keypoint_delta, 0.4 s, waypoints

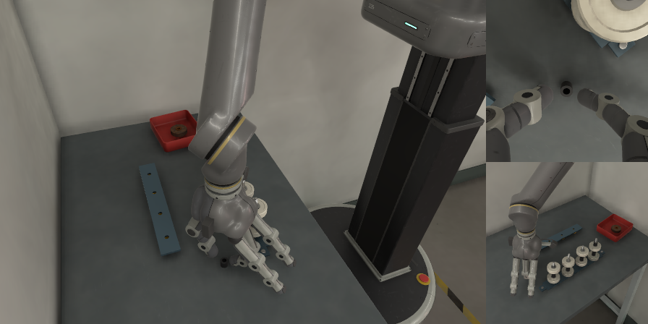R -22 593 441, 0 100 0, 91 0 -41, 27, tips 0 -28 175, 30 122 159, 0 22 176, -30 123 158. Base. Camera 629, 2 63 77, 100 -2 0

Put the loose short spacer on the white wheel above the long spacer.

R500507500515500493486500506t500510498i500496503m500488497r500497502 B500500500
